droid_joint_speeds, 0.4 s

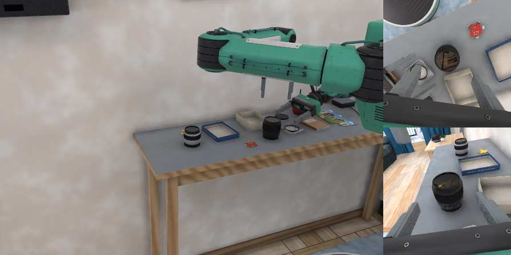R joints 38 55 -71 120 -83 16 -47, 468 -64 78, 26 91 -32, 96 -28 0, 95. L joints 91 22 -92 111 90 -88 -146, 481 15 179, 0 0 -100, 81 58 0, 85. Torso joints 626. Base. Camera -225 1115 619, 66 -63 -41, -69 -73 1

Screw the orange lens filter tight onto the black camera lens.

[0.00, 0.18, 0.11, 0.13, 0.19, 0.07, -0.08, 0.13, 0.14, 0.06, 0.08, 0.09, 0.17, -0.08, 0.03, 0.23, -0.003, 0.000, 0.000, 0.000]
